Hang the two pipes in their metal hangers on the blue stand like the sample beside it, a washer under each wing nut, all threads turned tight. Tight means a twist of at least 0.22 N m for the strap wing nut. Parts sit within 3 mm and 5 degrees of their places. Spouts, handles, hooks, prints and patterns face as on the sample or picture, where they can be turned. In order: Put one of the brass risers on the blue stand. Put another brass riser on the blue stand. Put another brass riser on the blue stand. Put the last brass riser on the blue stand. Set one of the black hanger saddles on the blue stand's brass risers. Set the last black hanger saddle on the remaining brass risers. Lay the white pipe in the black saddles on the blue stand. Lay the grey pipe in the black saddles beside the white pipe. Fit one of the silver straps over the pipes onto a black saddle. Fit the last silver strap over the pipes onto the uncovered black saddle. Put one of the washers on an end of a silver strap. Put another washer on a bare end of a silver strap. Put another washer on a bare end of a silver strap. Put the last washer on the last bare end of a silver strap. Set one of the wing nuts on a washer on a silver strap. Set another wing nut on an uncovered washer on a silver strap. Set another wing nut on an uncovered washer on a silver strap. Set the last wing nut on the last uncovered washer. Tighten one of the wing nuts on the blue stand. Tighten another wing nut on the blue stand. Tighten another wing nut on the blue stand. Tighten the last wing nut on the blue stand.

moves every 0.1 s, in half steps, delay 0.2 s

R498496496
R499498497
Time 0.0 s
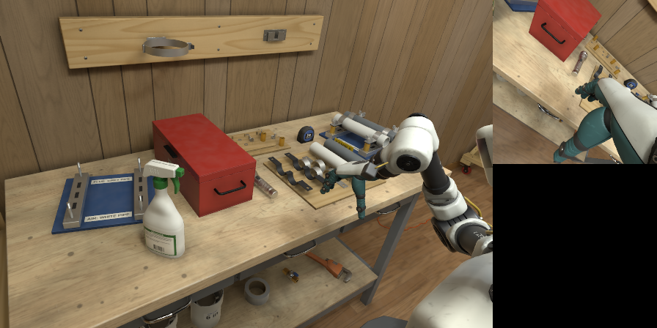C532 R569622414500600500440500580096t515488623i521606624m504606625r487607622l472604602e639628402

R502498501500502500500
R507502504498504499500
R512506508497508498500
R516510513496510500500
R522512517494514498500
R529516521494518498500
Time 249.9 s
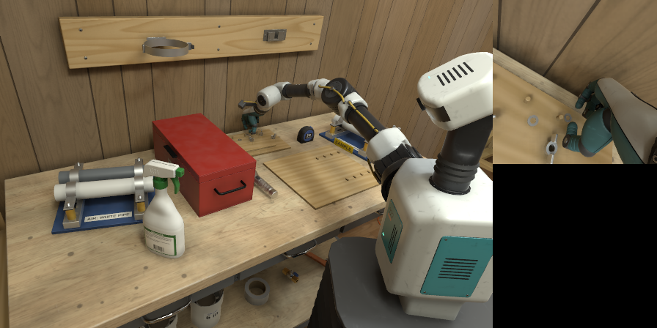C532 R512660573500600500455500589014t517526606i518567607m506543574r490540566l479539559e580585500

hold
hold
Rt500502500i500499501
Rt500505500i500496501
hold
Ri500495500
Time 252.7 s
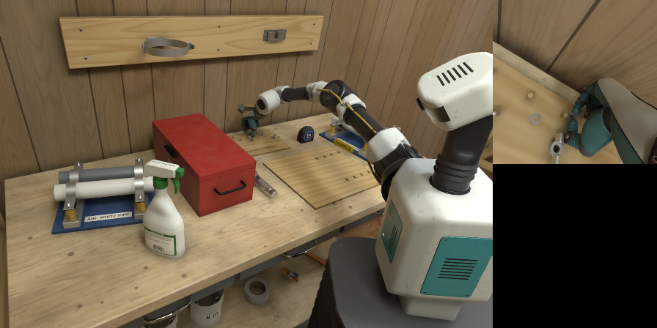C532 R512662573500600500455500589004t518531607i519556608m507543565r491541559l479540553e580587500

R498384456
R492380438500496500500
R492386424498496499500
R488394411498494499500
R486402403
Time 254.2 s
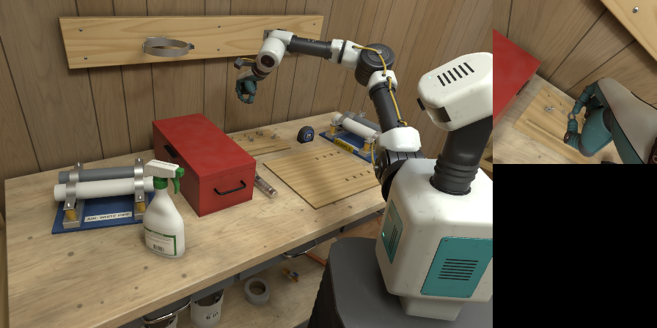C532 R504608529500600500448500585004t518531607i519556608m507544565r490542558l479541553e596557492

hold
hold
R501496498
hold
hold
R501496498
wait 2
B502505504
B506517513
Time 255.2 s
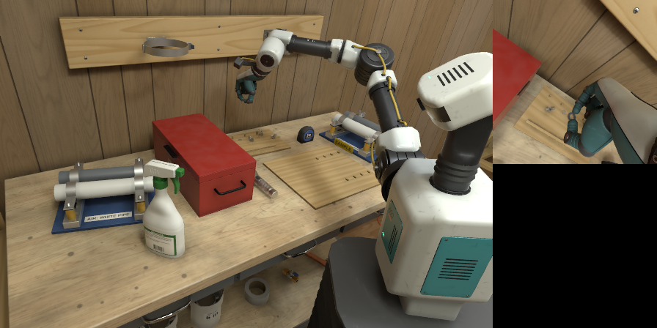C532 R504608529500600500448500585004t518531607i519556608m507544565r490542558l479541553e596557492

B512532524
B516545532
B518553538
B518554539
B517549536
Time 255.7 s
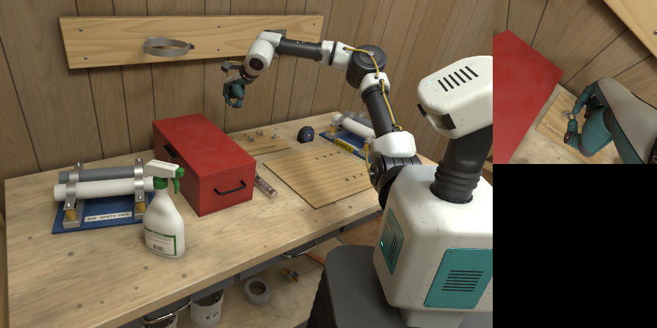C532 R490607513499600499443500582004t518531607i519556608m507544565r490542558l479541553e584556479

B513538528
B508524518
B504508508
B507498506
B516494510
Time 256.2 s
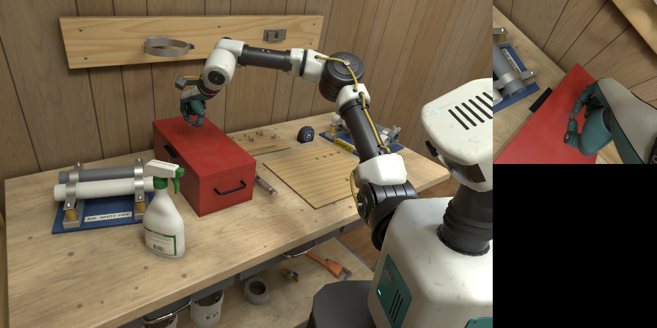C532 R465607474500600500434500575004t518531607i519556608m507544565r490542558l479541553e563557455

B527493518
B535492524
B541491528
B544490530
B545490530
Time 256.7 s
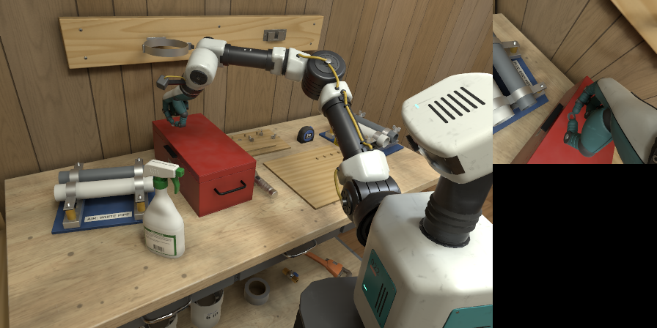C532 R449607471499600499430500571004t518531607i519556608m507544565r490542558l479541553e546556454

B541491528
R506496499 B535492524
B527494519
B517496512
B507498505
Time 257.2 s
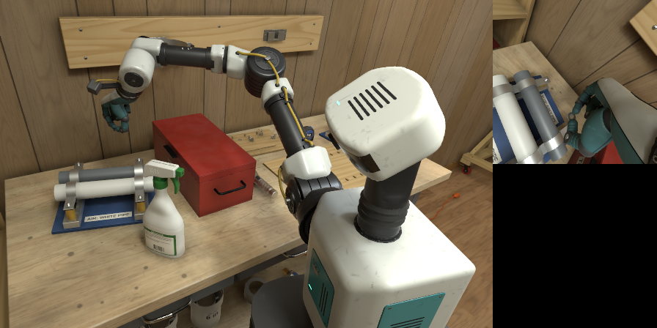C532 R413608458500600500423500564004t518531607i519556608m507544565r490542558l479541553e513557452

hold
hold
hold
hold
hold
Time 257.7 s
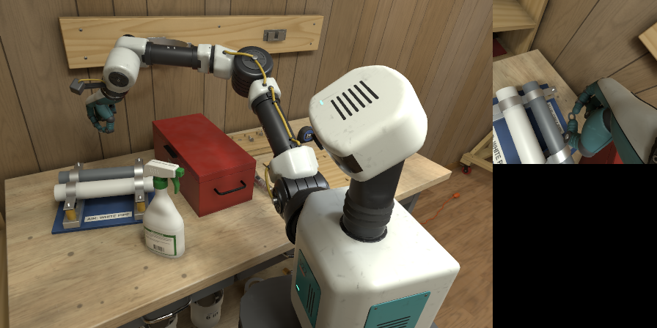C532 R408607455499600500422500562004t518531607i519556608m507544565r490542558l479541553e507557451

hold
hold
hold
hold
hold
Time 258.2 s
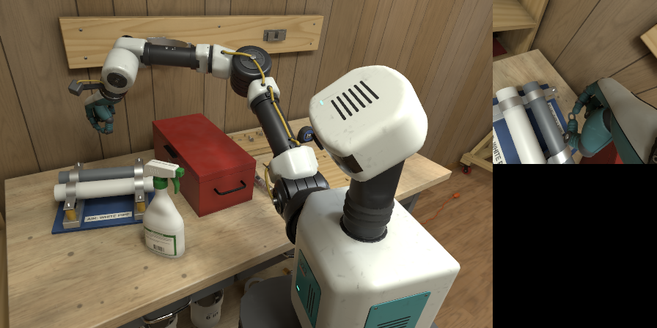C532 R407608455500600500422500562004t518531607i519556608m507544565r490542558l479541553e506557451

R484502506
R465510518
R438530529
R420550536
R411570542
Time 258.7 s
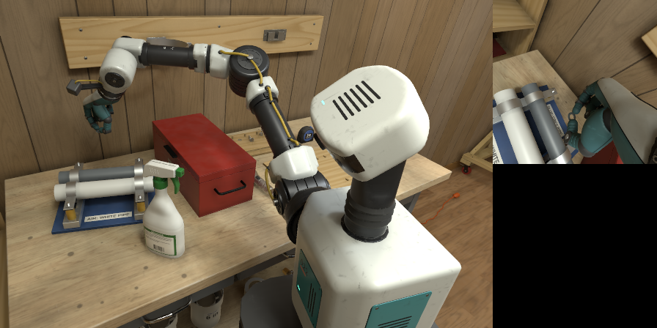C532 R404609456500600500422500562004t518531607i519556608m507544565r490542558l479541553e503556449

R411580542
R424590537
R441596529t499502498i501495497r500501499l500501499
R465584518
R485562509
